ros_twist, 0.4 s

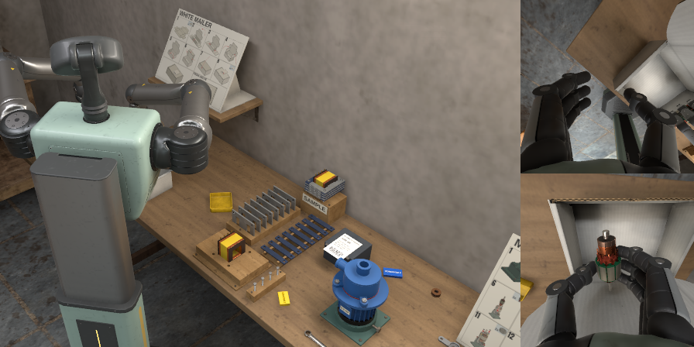R 555 89 920, 7 5 -100, 50 86 8, 30, tips 0 -22 145, 23 20 146, 0 25 147, -23 19 146. L 617 301 970, 6 -1 -100, 5 -100 2, 50, tips 0 35 145, 23 -32 146, 0 -33 147, -23 -33 147. Base. Camera -1163 -610 2160, 81 11 -58, 15 -99 2

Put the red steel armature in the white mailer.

right_twist: {linear: {x: 0.064, y: 0.092, z: -0.146}, angular: {x: -0.01, y: -0.23, z: -0.20}}
right_gripper: {position: 0.015}
right_thumb: {thumb_x: 0.000, thumb_y: 0.000, thumb_z: 0.000}
right_index: {index_x: 0.000, index_y: 0.000, index_z: 0.000}
right_middle: {middle_x: 0.000, middle_y: 0.000, middle_z: 0.000}
right_ring: {ring_x: 0.000, ring_y: 0.000, ring_z: 0.000}
left_twist: {linear: {x: 0.000, y: 0.001, z: 0.000}, angular: {x: 0.00, y: 0.00, z: 0.00}}
left_gripper: {position: 0.050}
left_thumb: {thumb_x: 0.000, thumb_y: 0.000, thumb_z: 0.000}
left_index: {index_x: 0.000, index_y: 0.000, index_z: 0.000}
left_middle: {middle_x: 0.000, middle_y: 0.000, middle_z: 0.000}
left_ring: {ring_x: 0.000, ring_y: 0.000, ring_z: 0.000}
cmd_vel: {linear: {x: 0.000, y: 0.000}, angular: {z: 0.000}}
